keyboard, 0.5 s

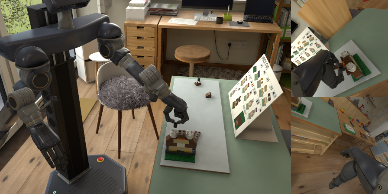R -333 707 762, 0 100 0, 76 0 -64, 96, tips 15 -12 123, 21 106 124, 4 106 125, -13 107 122, -28 104 102. L 126 697 945, 0 100 1, -99 0 16, 3, tips 17 -33 107, 18 -58 108, 6 -45 63, -10 -43 56, -22 -42 51. Base. Camera 1601, 0 51 86, 100 0 0

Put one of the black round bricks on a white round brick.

L> d6 f12 w1 l1 x3
